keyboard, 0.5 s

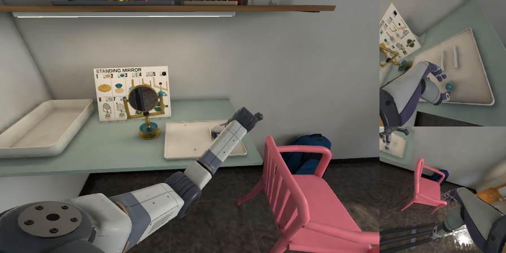R 435 264 53, 0 100 0, 44 0 90, 96, tips 15 -12 123, 21 106 124, 4 106 125, -13 107 122, -28 104 102. L 152 524 586, 0 100 0, 47 0 -88, 37, tips 15 -21 124, 24 -73 125, 6 -72 125, -10 -40 66, -22 -39 60. Base. Head 36 36. Camera 569, 0 59 81, 100 0 0

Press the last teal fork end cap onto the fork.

L> f21 x1
